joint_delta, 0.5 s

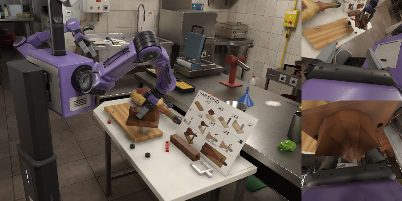R joints 159 45 -4 121 140 73 35, 335 -266 199, -35 46 -81, -79 -61 0, 84. L joints 143 89 69 132 115 88 -29, 339 177 425, 7 -73 -68, -81 -44 39, 94. Torso joints 791. Base. Camera -543 -1146 774, 68 63 -38, 69 -72 4

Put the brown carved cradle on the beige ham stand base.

R313485798480543307908490 L499503499501499500498500 T501 B500500500
